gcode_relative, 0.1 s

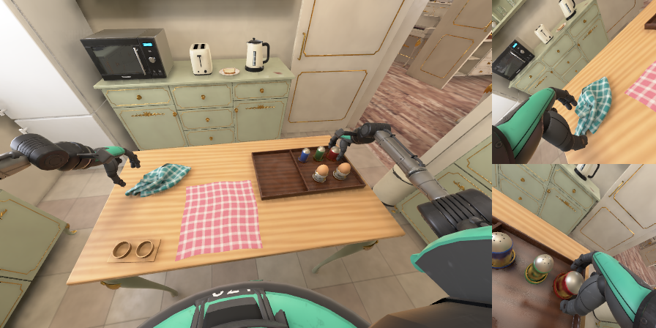R 583 -501 45, 0 0 -100, 99 -14 0, 65, tips 15 7 125, 24 87 126, 6 86 126, -10 41 64, -21 39 57. L 483 323 145, 0 -1 -100, -98 19 0, 62, tips 15 -8 125, 24 -85 125, 7 -85 125, -10 -40 66, -21 -39 59. Base. Head -8 46. Camera 90 -11 566, 67 -10 -74, -14 -99 0

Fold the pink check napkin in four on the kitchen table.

T1 G91 G1 X0.4 Y-0.5 Z8.2
T2 G91 G1 X0.0 Y0.0 Z0.0 A0.0 B0.0 C0.0 S61.7
